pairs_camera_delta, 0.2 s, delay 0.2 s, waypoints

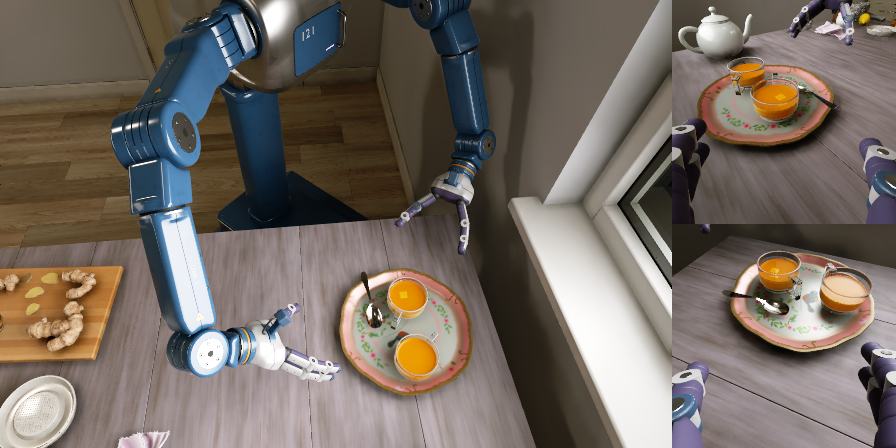R -47 216 828, 68 12 72, 49 65 -57, 126, tips 0 -75 146, 12 74 147, -12 74 147. L 212 22 979, -46 88 -13, -84 -38 38, 126, tips 0 75 146, 12 -74 147, -12 -74 147. Camera 880, 0 -61 -79

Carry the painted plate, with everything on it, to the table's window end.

R: position x=-1 y=-2 z=-1 rotation rx=+0.3 ry=-0.2 rz=+0.0 thumb thumb_x=+0 thumb_y=+0 thumb_z=+0 index index_x=+0 index_y=+0 index_z=+0 middle middle_x=+0 middle_y=+0 middle_z=+1 | L: position x=+0 y=-2 z=-1 rotation rx=+0.3 ry=+0.0 rz=+0.4 thumb thumb_x=+0 thumb_y=+0 thumb_z=+0 middle middle_x=+0 middle_y=+1 middle_z=+0
